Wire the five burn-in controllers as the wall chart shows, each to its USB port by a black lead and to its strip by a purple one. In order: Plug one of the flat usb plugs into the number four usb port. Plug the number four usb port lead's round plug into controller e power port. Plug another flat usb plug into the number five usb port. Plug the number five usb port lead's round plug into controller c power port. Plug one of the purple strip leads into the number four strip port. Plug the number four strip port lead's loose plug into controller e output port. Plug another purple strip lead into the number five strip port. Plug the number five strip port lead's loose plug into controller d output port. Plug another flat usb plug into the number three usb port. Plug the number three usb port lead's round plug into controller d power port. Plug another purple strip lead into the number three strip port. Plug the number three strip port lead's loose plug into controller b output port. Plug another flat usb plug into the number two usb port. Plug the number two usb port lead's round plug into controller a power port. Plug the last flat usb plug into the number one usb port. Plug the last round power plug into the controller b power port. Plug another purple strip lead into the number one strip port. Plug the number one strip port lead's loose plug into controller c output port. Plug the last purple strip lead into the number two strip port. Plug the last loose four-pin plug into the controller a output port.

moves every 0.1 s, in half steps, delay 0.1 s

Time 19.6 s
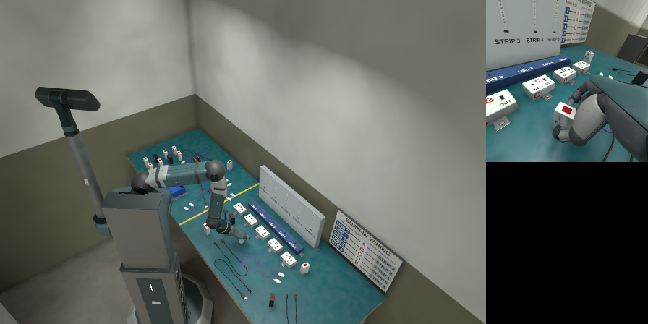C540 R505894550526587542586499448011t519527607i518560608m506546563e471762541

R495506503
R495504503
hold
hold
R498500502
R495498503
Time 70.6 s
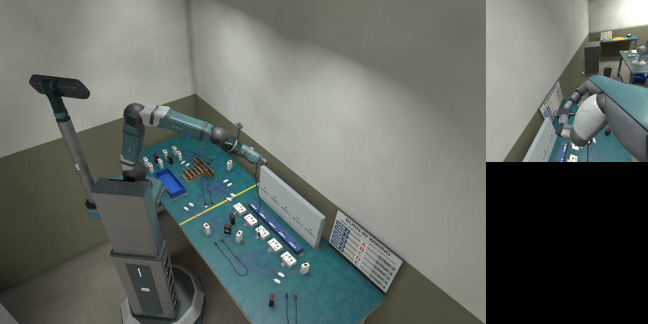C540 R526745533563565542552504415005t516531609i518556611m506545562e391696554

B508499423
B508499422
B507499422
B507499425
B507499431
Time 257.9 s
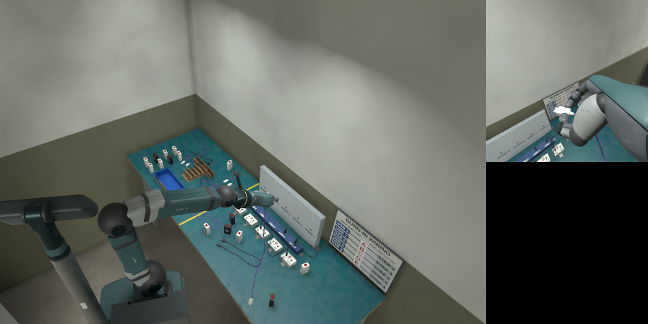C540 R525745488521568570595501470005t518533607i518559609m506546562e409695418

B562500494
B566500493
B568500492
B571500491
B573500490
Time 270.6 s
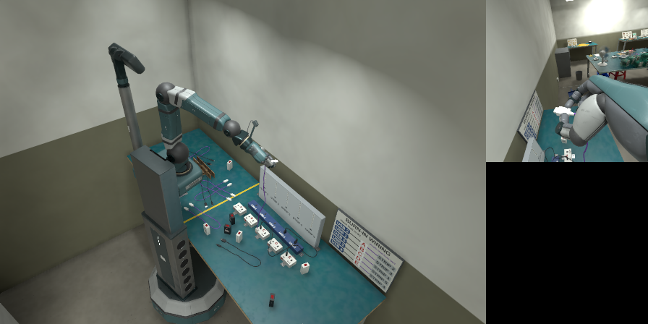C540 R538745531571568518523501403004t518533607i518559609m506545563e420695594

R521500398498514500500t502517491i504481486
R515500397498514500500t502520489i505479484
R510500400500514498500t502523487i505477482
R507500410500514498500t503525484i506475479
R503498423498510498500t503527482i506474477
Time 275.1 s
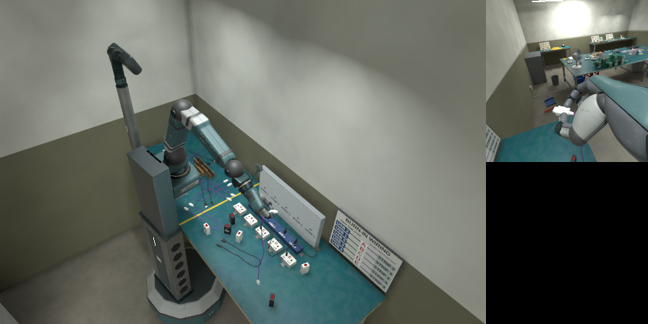C540 R534768477571570498500498400004t519532607i521558609m506545563e439701566

R520594526500494500500i501485490
R532582538500490500500t503513494
R544564554500488502500
R556548566500484502500t502514493i503486491
R562534577500482500500
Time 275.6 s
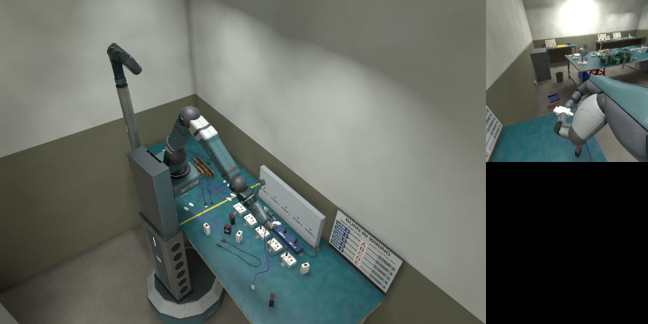C540 R542789487571570504508498400005t520532607i518558608m506545563e448705563

R565528584500482500500
R562526589502482500500
R560526591502480500500
R557526595500480500500
R555526596500480500500t502517491i504484489
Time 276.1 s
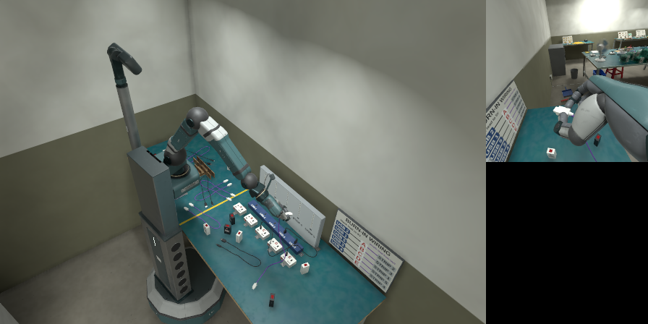C540 R558797509569571516525498403004t520532607i518558608m506545563e455708566

R553526598500480500500t501519489i504482487
R548526599500480500500t501517491i504484489
R544526601502480500500t501515493i503485490
R542528602502482502500
R537536597500482502500
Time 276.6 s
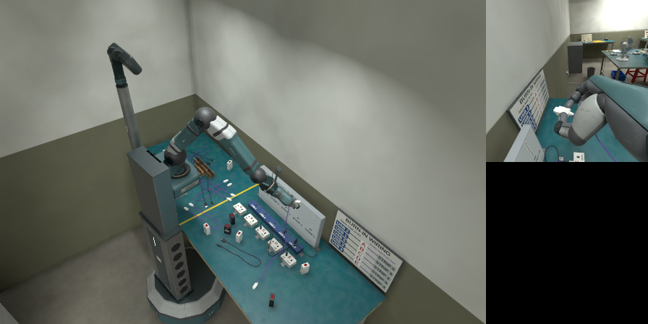C540 R570804535565571528541498409004t520532607i519558608m506545563e463711572

R530548590500484500500
R526564577500486500500t501513494i502486491
R521578566500488502500
R515588557500490502500
R510596548502492502500t501514493
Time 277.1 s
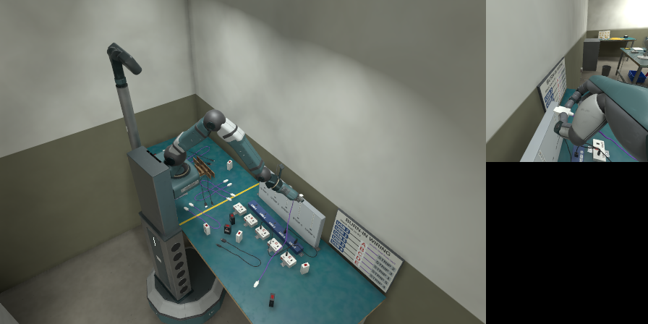C540 R577818553560572535552499415004t520532607i518558608m506545563e472717574

R502598535500494502500
R494600521500496502500
R483600505
R473604491500502502500
R466604482500504502500
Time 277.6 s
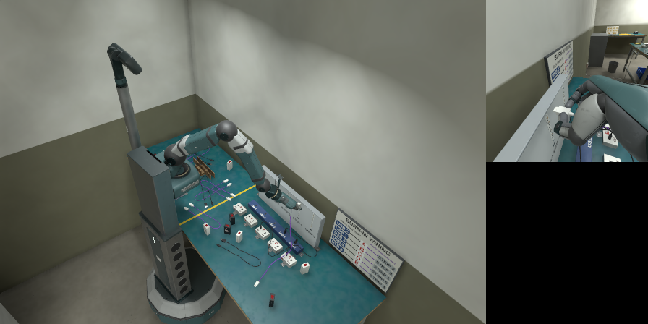C540 R576847561556573538556500417004t520532607i518558608m506545563e487735573

R466600482500504500500t500514493
R476592488500504500500
R485580491
R500562502500500500500
R514544511500498500500
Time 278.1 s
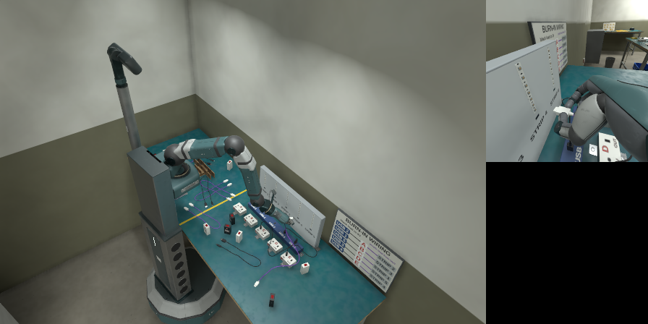C540 R570871558557574537554500416004t520532607i518558608m506545563e495752569

R524528516500496500500
R525516518500496500500
R522508516
R514504511500498500500
hold
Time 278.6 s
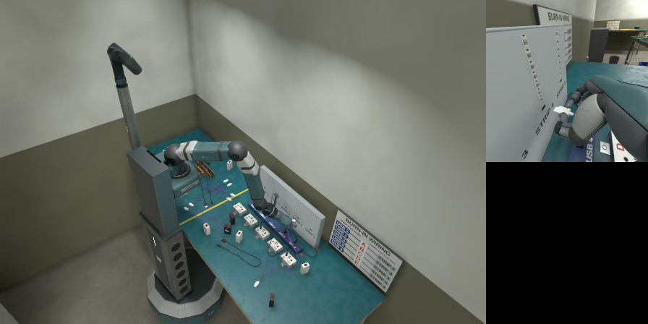C540 R575877562556573539557500418005t520532607i518558608m506545563e497758572

hold
hold
R502500502498498498500
R505500507497498495500
R509498510495496493500
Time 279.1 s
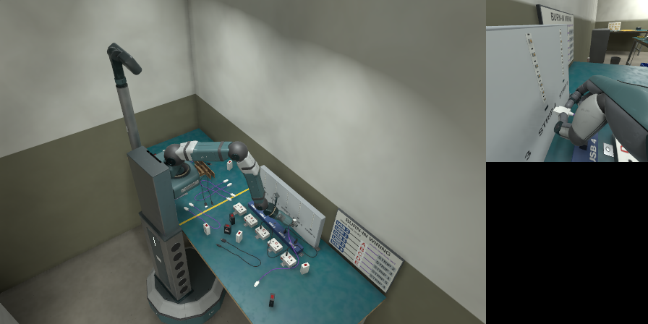C540 R576877563556573538558499418005t520532607i518558608m506545563e497759572

R510498512493494493500
R511498510495496493500
R509500510497496495500
R507498507
R505498505
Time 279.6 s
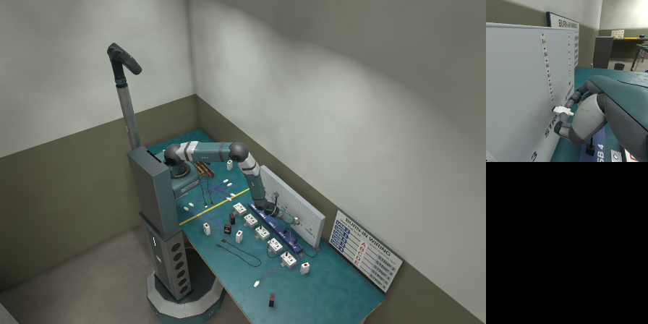C540 R579876565558572538560493421005t520532607i518558608m506545563e498761573

R505500505
R507500505t500515491i504485490
R507500507t500518490i504482488
R509500510500498500500t501521488i505480486
R509500510t502523486i505477483
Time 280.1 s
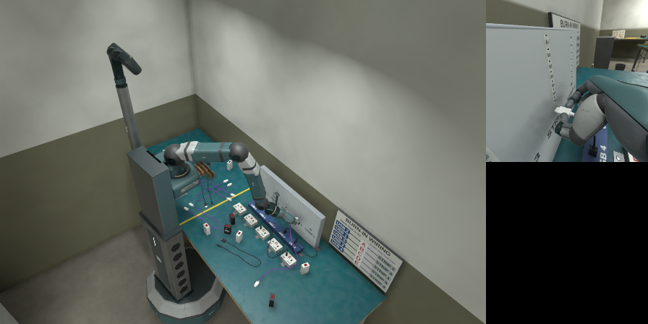C540 R579876566558572538561493421004t518533607i518559609m506545563e498761574

Rt503525484i506475481
R509502508t504527481i507473478
R509502510
Ri507473479
hold
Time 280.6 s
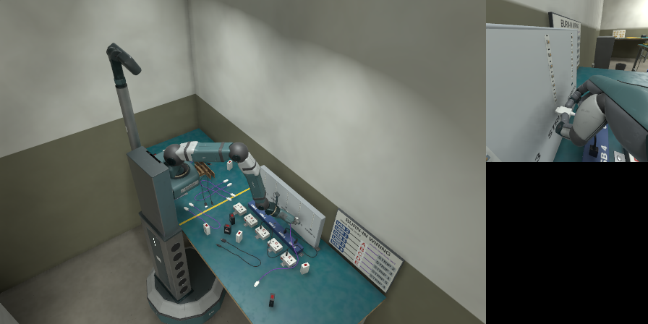C540 R580876566558572538561493421004t517533606i518560609m506545563e498761574

hold
hold
R511502510
R512502512
R514502512498498500500
hold
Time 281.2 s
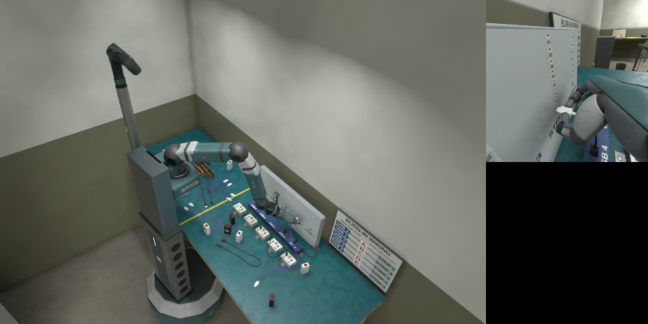C540 R580876567558572539561493421004t517534606i518561609m506545563e498761574

hold
hold
hold
R491500505
R480500501498500500500
